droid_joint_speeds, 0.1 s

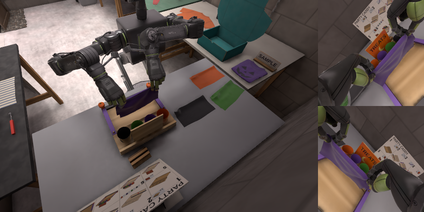R joints 98 76 -67 107 87 -80 16, 467 -363 189, 7 -1 -100, 97 24 6, 0, tips 17 43 122, 24 57 125, 6 55 124, -10 43 56, -22 41 51. L joints 111 -8 -82 78 70 -86 70, 462 -182 189, 7 0 -100, -95 29 -7, 0, tips 17 -43 122, 23 -58 124, 6 -56 124, -10 -43 56, -22 -42 51. Torso joints 238. Base. Camera 874 -416 725, -47 30 -83, 53 85 1

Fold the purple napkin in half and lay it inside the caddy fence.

[-0.12, 0.04, -0.06, -0.19, -0.01, 0.17, -0.23, 1.00, 0.000, 0.000, 0.000, 0.000, 0.000, 0.000, 0.000, 0.000, 0.000, 0.000, 0.000, 0.000, 0.000, 0.000, 0.000, -0.04, -0.21, -0.14, -0.34, -0.01, 0.18, -0.08, 1.00, 0.000, 0.000, 0.000, 0.000, 0.000, 0.000, 0.000, 0.000, 0.000, 0.000, 0.000, 0.000, 0.000, 0.000, 0.000, 0.014, 0.000, 0.000, 0.00]
